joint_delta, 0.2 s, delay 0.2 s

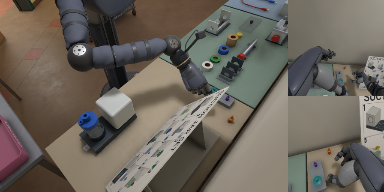R joints 66 37 -81 93 24 -64 122, 673 -139 109, 38 44 -81, 76 -65 0, 26, tips 15 19 124, 15 75 125, 6 44 74, -10 40 66, -22 39 59. L joints 54 22 -15 103 57 -86 63, 606 97 376, 4 -81 -59, -100 -8 4, 96, tips 15 12 123, 21 -106 124, 4 -106 125, -13 -107 122, -28 -104 102. Torso joints 720. Camera 808 -628 683, -44 43 -79, 77 63 -9

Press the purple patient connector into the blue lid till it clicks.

R474381505354418497597499t500500500m500500500r500500500l501501500
